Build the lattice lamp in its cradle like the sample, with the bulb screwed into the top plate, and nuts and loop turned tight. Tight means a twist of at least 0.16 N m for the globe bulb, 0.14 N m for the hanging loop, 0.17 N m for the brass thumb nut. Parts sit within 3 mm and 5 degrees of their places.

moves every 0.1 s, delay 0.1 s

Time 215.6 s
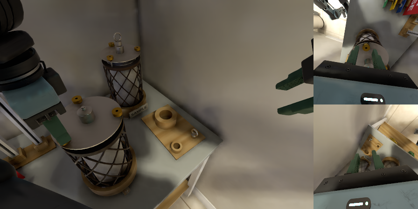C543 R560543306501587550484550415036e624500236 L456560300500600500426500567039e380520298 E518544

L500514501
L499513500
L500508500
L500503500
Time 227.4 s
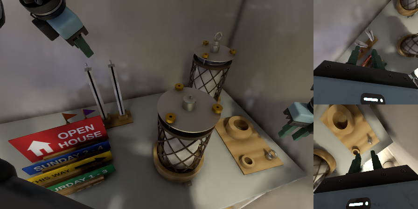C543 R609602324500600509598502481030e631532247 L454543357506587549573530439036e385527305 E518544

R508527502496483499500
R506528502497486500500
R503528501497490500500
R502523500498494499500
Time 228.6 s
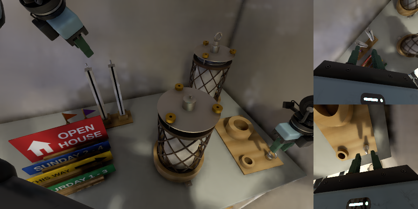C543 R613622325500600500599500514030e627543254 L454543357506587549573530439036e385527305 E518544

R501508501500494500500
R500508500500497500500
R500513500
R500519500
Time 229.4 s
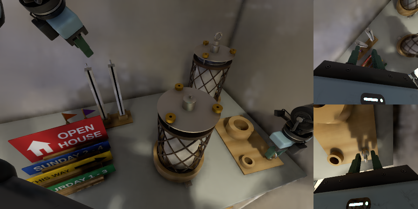C543 R614633326500600500597500523030e625548256 L454543357506587549573530439036e385526305 E518544

hold
R500500500500499500470
hold
hold
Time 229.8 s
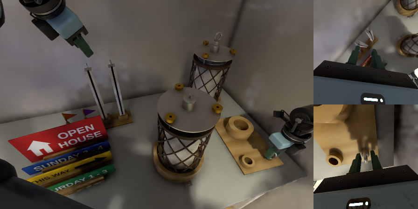C543 R614634326500600500597500523021e625548256 L454543357506587549573530439036e385526305 E518544

hold
hold
hold
hold
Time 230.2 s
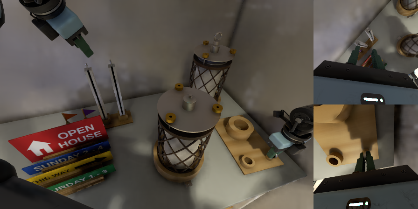C543 R614634326500600500597500523007e625548256 L454543357506587549573530439036e385526305 E518544

hold
R500493500
R500484500
R500469499501499500500
R500458497500496501500
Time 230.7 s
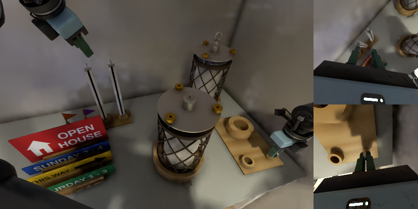C543 R614629325500600500597500524007e627545254 L454543357506587549573530439036e385526305 E518544

R499450494500491501500
R496449489500486500500e509473484
R491450486501483500500e509473482
R486451485501482500500
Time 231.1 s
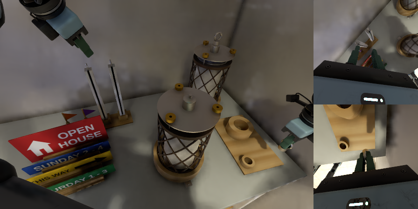C543 R613610323500600501593500536007e630536249 L454543357506587549573530439036e385526305 E518544

R481453486500481500500
R477453490501481500500
R474455493501481500500
R472455495500481500500
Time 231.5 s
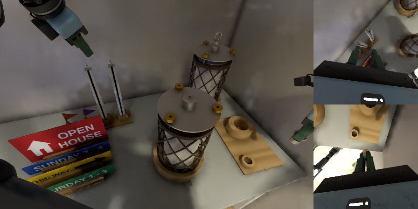C543 R605588317500600503579498561007e632527243 L454543357506587549573530439036e385526305 E518544

R470456497500481500500e490479507
R469457499500481500500e488476507
R469458501500481500500
R468459503500481500500
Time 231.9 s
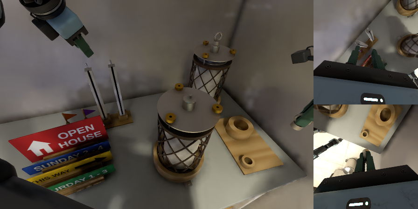C543 R592569315500600503558497581007e628518245 L454543357506587549573530439036e385526305 E518544

R466460504500481499500
R465464505500481499500
R464466507500481500500
R462470507500481500500
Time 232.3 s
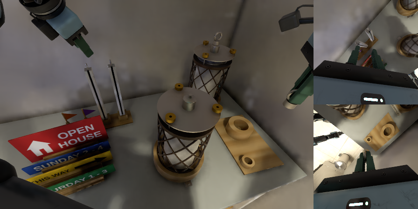C543 R575549317500600503529497596007e617508254 L454543357506587549573530439036e385526305 E518544

R460475508500481499500
R459481509500481499500e468486520
R458490510499481500500
R458498510499481500500
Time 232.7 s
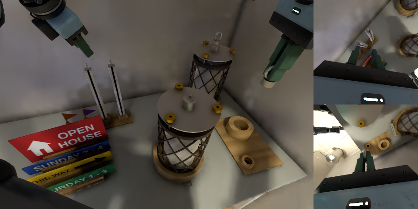C543 R560540321500600503503497600007e607504261 L454543357506587549573530439036e385526305 E518544

R460508509499481500500
R462515507500481500500
R464520506500481500500
R466521504499482500500
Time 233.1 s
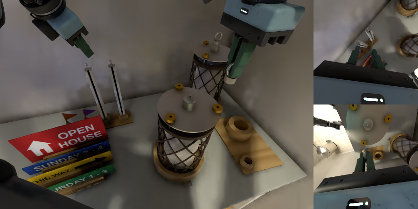C543 R540544325500600501470499595007e592506272 L454543357506587549573530439036e385526305 E518544

R470517503499485500500
R474511502500489500500
R480503501500493500500e484497504
R485497500e487494501
